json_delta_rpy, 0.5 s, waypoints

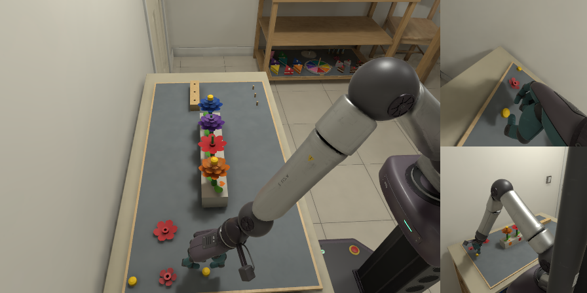R 635 97 42, 0 -1 -100, 100 0 0, 13, tips 17 27 107, 17 67 108, 6 44 74, -10 40 66, -22 39 59. Base. Camera 630 415 819, -5 -69 -72, -100 6 2

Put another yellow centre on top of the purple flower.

{"arm": {"position": {"x": -3.2, "y": 1.6, "z": -33.3}, "rotation": {"roll": 0.5, "pitch": -0.1, "yaw": 0.0}, "thumb": {"thumb_x": 0.1, "thumb_y": -0.7, "thumb_z": -0.2}, "index": {"index_x": 0.3, "index_y": 0.7, "index_z": 0.5}, "middle": {"middle_x": 0.0, "middle_y": 0.3, "middle_z": 0.1}, "ring": {"ring_x": 0.0, "ring_y": -0.2, "ring_z": -0.4}, "little": {"little_x": 0.2, "little_y": 0.0, "little_z": 0.1}}, "base": {"forward": 0.0, "left": -0.1, "turn_left": 0.0}}
